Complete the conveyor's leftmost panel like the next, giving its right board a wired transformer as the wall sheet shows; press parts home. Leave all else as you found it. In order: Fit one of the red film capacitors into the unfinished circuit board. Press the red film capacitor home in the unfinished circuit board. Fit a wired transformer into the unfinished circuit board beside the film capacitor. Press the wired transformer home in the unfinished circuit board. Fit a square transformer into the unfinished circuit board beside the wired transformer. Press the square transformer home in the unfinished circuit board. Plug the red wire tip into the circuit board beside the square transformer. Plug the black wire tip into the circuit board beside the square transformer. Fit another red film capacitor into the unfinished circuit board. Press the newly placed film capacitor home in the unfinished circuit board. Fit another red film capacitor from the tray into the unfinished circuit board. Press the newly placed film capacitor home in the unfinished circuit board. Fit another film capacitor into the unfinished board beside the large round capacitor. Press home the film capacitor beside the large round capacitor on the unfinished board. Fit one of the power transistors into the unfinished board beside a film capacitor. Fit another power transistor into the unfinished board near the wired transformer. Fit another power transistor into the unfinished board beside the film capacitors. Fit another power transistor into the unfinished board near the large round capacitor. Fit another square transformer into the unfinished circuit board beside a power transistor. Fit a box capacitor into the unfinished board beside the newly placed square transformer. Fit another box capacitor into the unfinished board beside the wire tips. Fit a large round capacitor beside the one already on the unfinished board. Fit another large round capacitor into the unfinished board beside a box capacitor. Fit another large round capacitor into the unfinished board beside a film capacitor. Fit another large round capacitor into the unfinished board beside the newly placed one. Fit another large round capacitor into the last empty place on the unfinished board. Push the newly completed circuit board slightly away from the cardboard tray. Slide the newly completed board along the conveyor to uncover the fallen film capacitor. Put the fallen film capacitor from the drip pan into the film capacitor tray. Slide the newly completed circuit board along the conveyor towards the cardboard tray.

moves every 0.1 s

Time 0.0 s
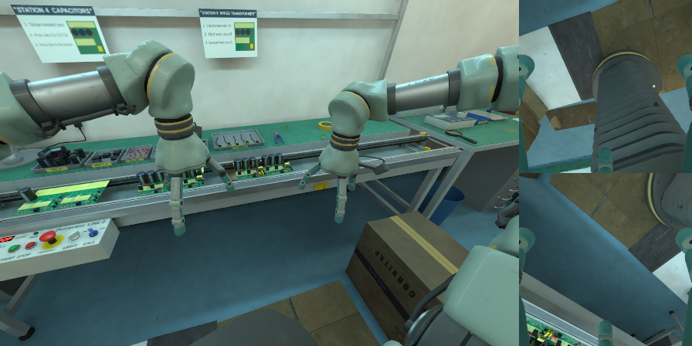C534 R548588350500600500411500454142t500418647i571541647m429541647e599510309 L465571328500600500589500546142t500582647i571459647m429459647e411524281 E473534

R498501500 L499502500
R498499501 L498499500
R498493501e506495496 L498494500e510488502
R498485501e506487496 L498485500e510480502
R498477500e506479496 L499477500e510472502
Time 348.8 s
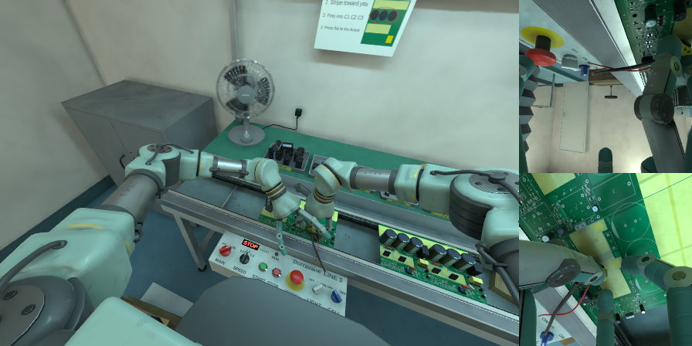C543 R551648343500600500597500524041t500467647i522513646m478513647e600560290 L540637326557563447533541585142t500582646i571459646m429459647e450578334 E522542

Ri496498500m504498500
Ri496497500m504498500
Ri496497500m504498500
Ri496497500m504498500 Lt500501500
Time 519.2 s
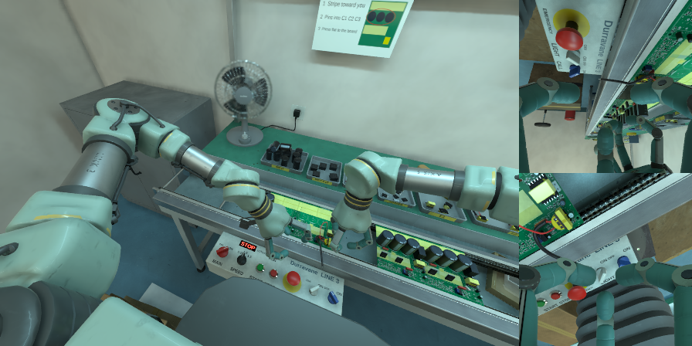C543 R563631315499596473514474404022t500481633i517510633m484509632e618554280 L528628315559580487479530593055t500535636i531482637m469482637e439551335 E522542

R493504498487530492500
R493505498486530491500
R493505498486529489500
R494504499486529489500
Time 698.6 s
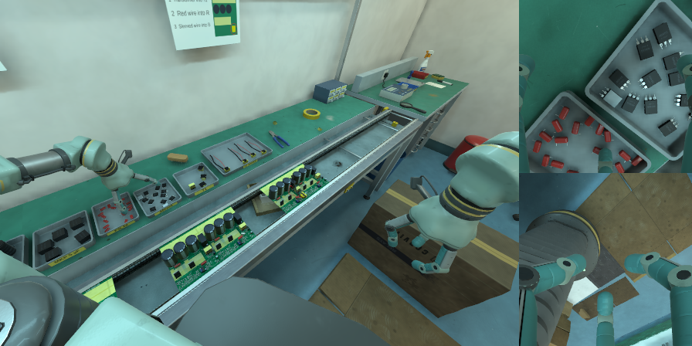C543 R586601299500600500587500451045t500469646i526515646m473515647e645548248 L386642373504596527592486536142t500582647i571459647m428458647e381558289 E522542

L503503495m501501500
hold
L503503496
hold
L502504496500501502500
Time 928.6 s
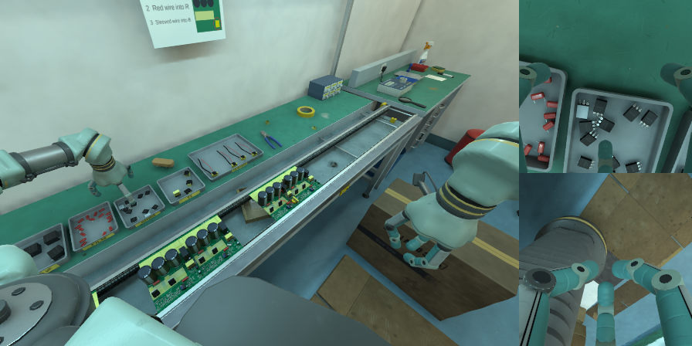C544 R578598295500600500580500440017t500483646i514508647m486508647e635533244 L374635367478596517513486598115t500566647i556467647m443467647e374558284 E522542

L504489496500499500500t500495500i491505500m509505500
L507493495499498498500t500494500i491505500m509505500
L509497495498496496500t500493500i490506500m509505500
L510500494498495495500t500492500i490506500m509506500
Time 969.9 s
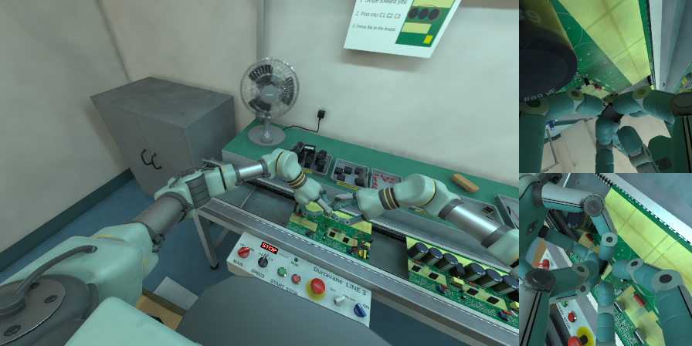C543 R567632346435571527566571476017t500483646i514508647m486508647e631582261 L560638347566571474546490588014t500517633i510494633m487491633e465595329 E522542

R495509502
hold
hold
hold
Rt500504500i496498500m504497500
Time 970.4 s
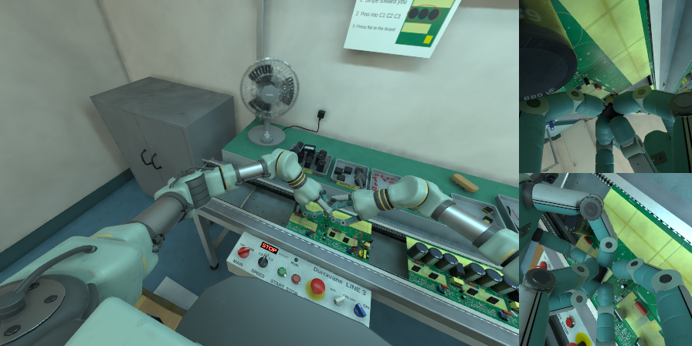C543 R564635347435571527567571476017t500483646i514508647m486508647e630584262 L560638347566571474546490588014t500517633i510494633m487491633e465595329 E522542

Ri495497500
Rt500504500m505497500
Rt500505500i495497499m505497499
Rt500499500i499499500m505497500
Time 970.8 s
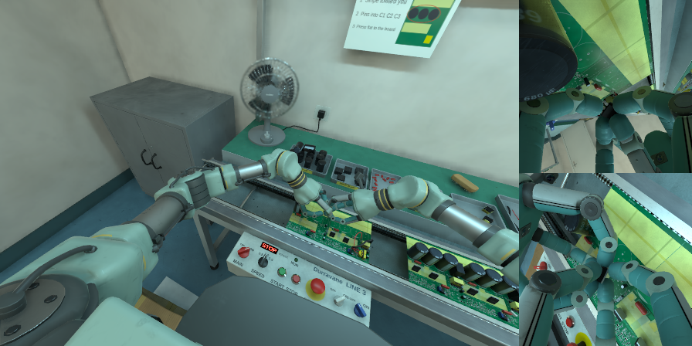C543 R564635347435571527567571476008t500487647i510506647m490506647e630584262 L560638347566571474546490588014t500517633i510494633m487491633e465595329 E522542

Rt500501499i498499499m502499499
Rt500506497i493495496m507495496
Rt500512495i487492492m512492492
Rt500514493i484490490m515490490
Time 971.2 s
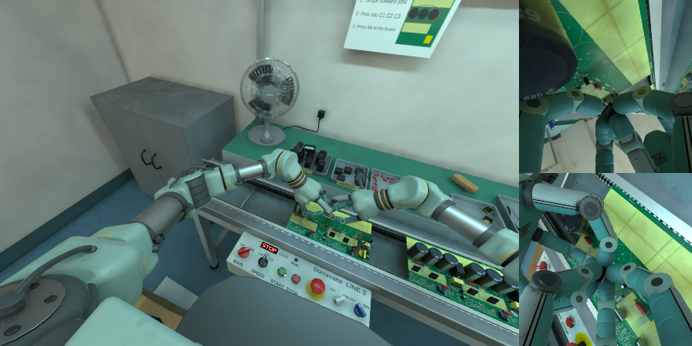C543 R564635347435571527567571476004t500487646i507505646m493505646e630584262 L560638347566570474546490588014t500517633i510494633m487491633e465595329 E522542

Ri487491491m513490491
Rt500514493i488490492
Rm512490491
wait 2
Lt500497498i498500499m503504497
Lt500501500i500501500m501500500
Ri489489491m512489491 Lt500502500i501499500m499499500
Lt500503500i503498500m497498500
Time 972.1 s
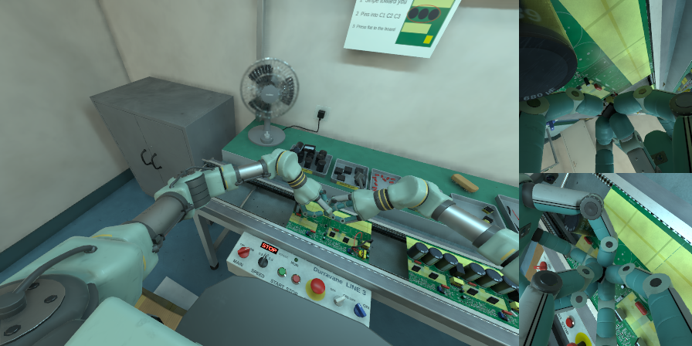C543 R564635347435571527567571476002t500488646i506505646m494505646e630584262 L560638347566570474546490588015t500518633i511494633m486491633e465595329 E522542

Lt500504500i504497500m496498500
Rt500513493i486491490m514491490 Lt500507500i510494500m492496500
Lt500505500m494498500
hold
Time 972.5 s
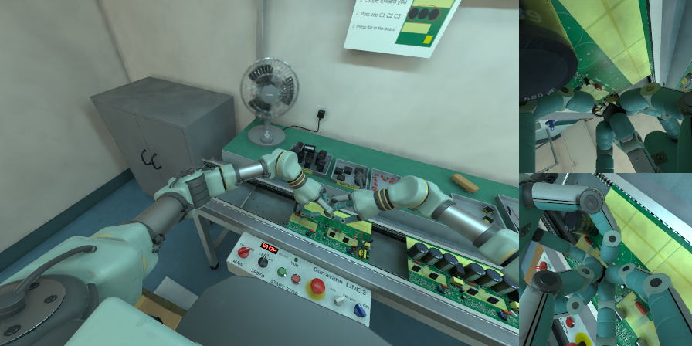C543 R564635347435571527567571476002t500488646i506505645m494505646e630584262 L560638347566571474546490588031t500524633i519489633m480488633e465595329 E522542

hold
hold
L499500499
L497498500
L494494501t500507500i507496500m494496500
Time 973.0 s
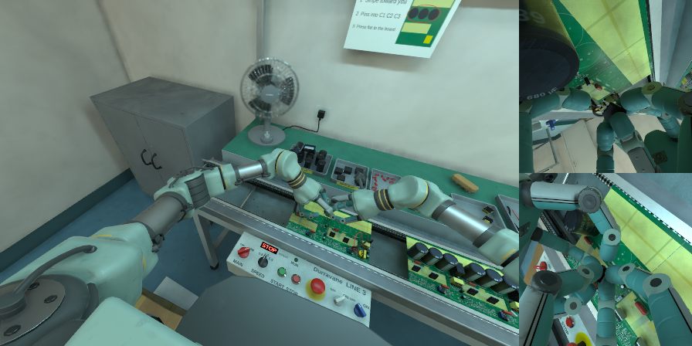C543 R564635347435571527567571476002t500488646i506505645m494505646e630583262 L560637348566571474546490588033t500525633i521488633m479488633e464594329 E522542

L492491502t500508501i508496501m493496501
L490489502i507496501
L489488502
L490488503m498499500
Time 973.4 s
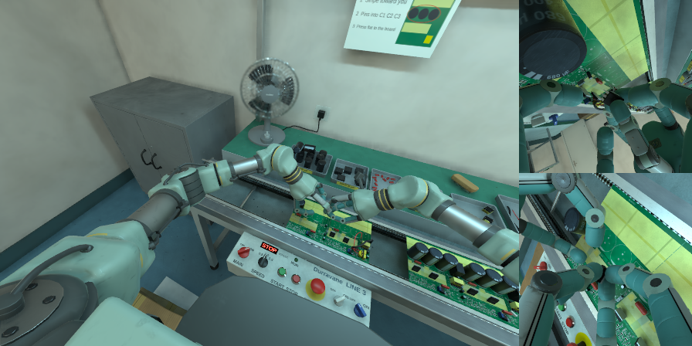C543 R565635347435571527567571476002t500488646i506505645m494505646e630583262 L557634349566571474546490588048t500532634i528484634m473484634e461592330 E522542

L492490502
L495494501
hold
L500500499
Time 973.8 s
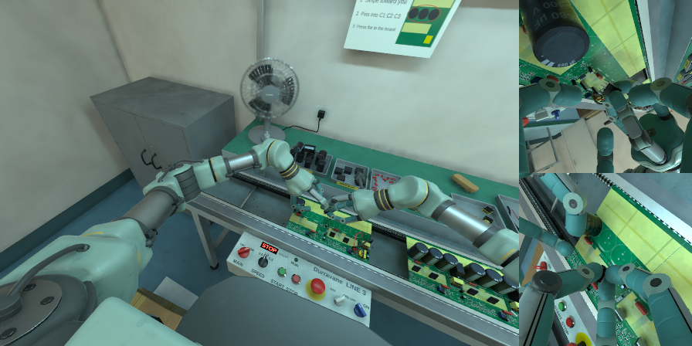C543 R565635347435571527567571476002t500488646i506505645m494505646e630584262 L553630350566570474546490588050t500533634i529484634m471483634e459590331 E522542

L501501498
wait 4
L501502498
hold
hold
hold
R495498498505490495500 L493500500493493503500t500496499i496502499m504502499
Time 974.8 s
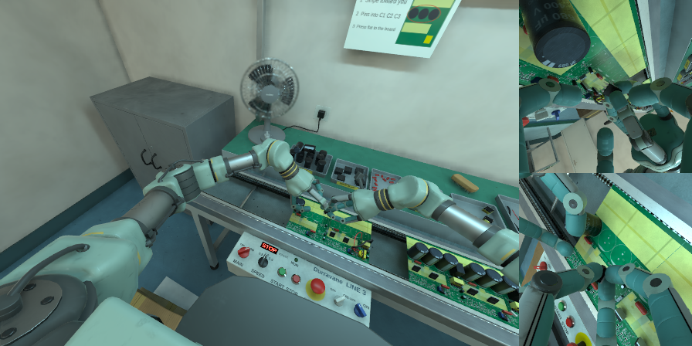C543 R565635347435571527567571476002t500488646i506505645m494505646e630584262 L553630350566571474546490588050t500533634i529484634m471483634e459590331 E522542

R490494498509480490500 L485499501486487505500t500495499m504503499
R485491498512474487500 L479498502481482507500i496502499
R485491498512473487500 L478497502480482507500t500498499i496502499m504503499
R485492497512472488500 L479497502479482508500
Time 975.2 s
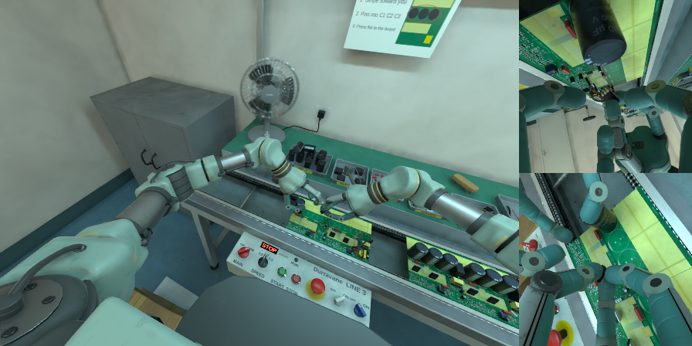C543 R560632347439577519579562505002t500488646i506505645m494505646e628578267 L547629351566570472528512595040t500528633i525486633m475486633e453590330 E522542

R486492496511471488500 L479497502479482508500t500498500i498501500m502501500
R486492496511470489500i487490491m513490490 L480498501479482508500t500498500
R486491497510470490500 L480499501480482508500
R486491497509470492500 L484501500480482508500
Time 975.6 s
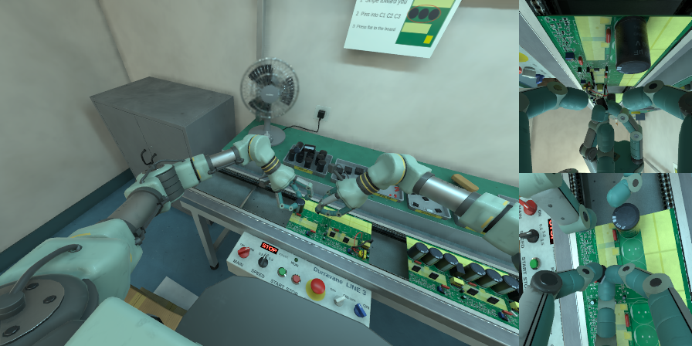C543 R554629345445583508577546544002t500488646i506504645m494505646e623571273 L539628352567568470503538592037t500526633i523487633m477487633e447590329 E522542

R485491497509470492500 L488504498480482508500
R485492497508469493500 L493508496480482508500
R486493497508470494500 L495510495480482508500
R489504497506474496500 L497511495480482508500
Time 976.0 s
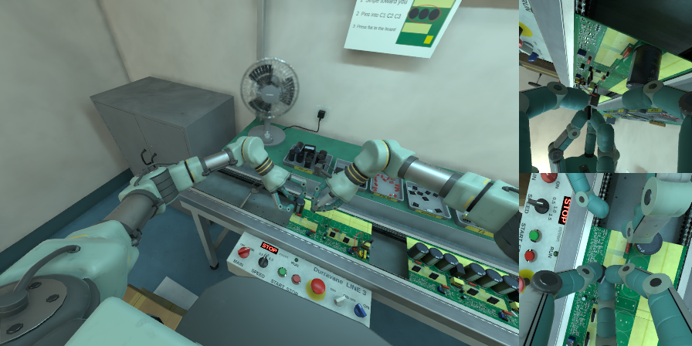C543 R549625345452588497557533575002t500488646i506504645m494504646e616565280 L535630352568566468478560577036t500526633i523487633m477487633e444592328 E522542

R491518497505480497500 L497511495480482508500
R495533497502488498500 L497510495480482508500
R498541498501495499500 L497510495480482508500
R501538498 L498509495483485507500
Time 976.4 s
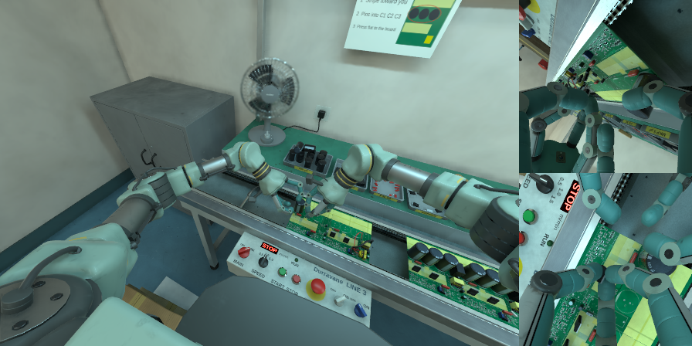C543 R546635344456589492543529586002t500488646i506504645m494504646e611569283 L534633351569564467456574552036t500526633i523487633m477487633e442594326 E522542

R501528498 L499507496487489505500
R501515498 L499504496493494503500
hold
hold
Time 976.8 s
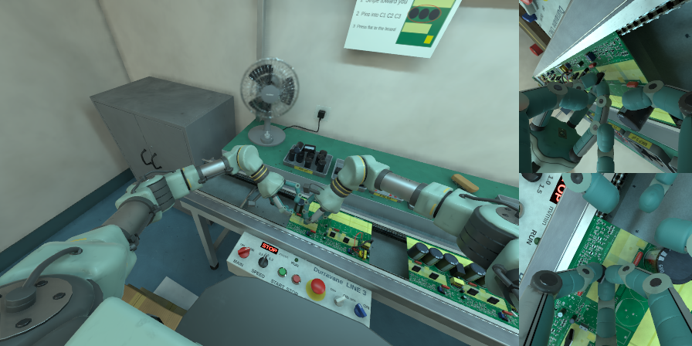C543 R546642344456589492543528586002t500488646i506504645m494504646e609573283 L533635350570563466448577538036t500526633i523487633m477487633e441596325 E522542

hold
R503504498500500501500
R504507498
R503508498
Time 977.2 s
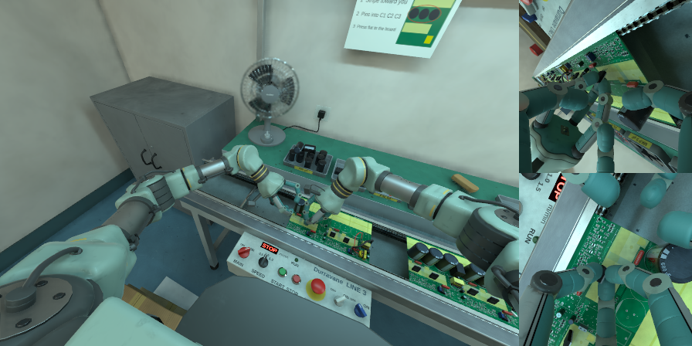C543 R547643344455589492543529586002t500488646i506504645m494504646e609574283 L533635350570563467448577538036t500526633i523487633m477487633e441596325 E522542

R502505499
L501501498
R501502498
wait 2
R501502498
hold
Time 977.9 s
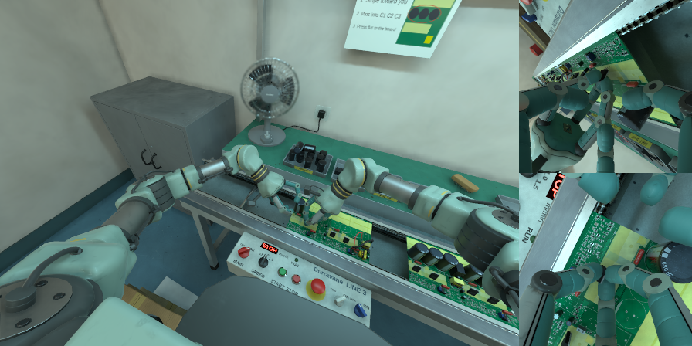C543 R547644344455589493543529586002t500488646i506504645m494504646e609575283 L533635350570563467449577538036t500526633i523487633m477487633e441596325 E522542

hold
hold
R500501498
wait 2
R501501497
R502501497
